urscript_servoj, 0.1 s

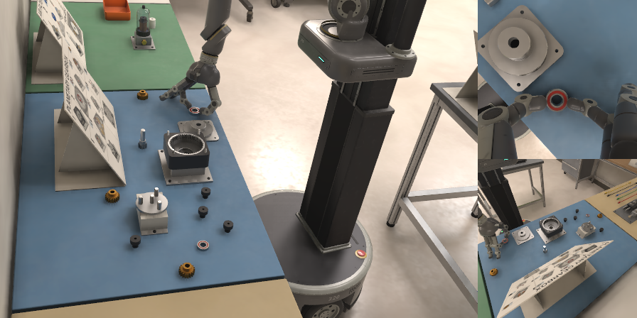R joints 28 54 -7 123 -72 -26 105, 452 -175 12, 25 18 -95, 63 -77 2, 33, tips 0 -30 158, 30 117 163, 0 26 160, -30 118 163. Torso joints 885. Base. Camera 1038 1364 1044, -37 -72 -59, -92 37 12
servoj([0.4863, 0.9471, -0.1236, 2.1540, -1.2604, -0.4572, 1.8317])
rq_move(200)
set_thumb([0.000, -0.030, 0.158])
set_index([0.030, 0.117, 0.163])
set_middle([0.000, 0.026, 0.160])
set_ring([-0.030, 0.118, 0.163])
set_torso([0.885])
set_base([0.000, 0.000, 0.0000])

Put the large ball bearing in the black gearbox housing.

servoj([0.4880, 0.9478, -0.1219, 2.1534, -1.2664, -0.4570, 1.8369])
rq_move(225)
set_thumb([0.000, -0.021, 0.154])
set_index([0.030, 0.110, 0.168])
set_middle([0.000, 0.012, 0.153])
set_ring([-0.030, 0.111, 0.169])
set_base([0.000, 0.000, 0.0001])
